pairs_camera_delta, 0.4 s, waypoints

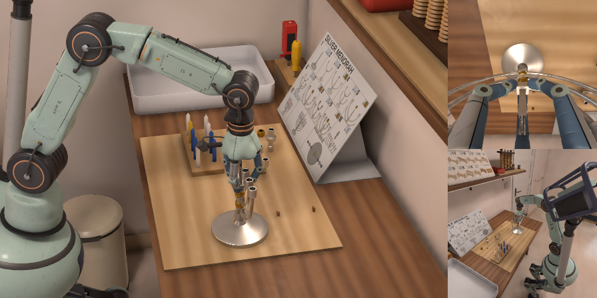R 39 82 1798, 0 84 54, 36 -50 79, 19, tips 0 -18 147, 17 9 147, -13 8 146. Base. Camera 1201, 0 -84 -54

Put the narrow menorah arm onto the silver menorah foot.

position x=+0 y=+0 z=+0 grip=+15 thumb thumb_x=+0 thumb_y=-7 thumb_z=-1 index index_x=+6 index_y=+3 index_z=-1 middle middle_x=-8 middle_y=+5 middle_z=+0
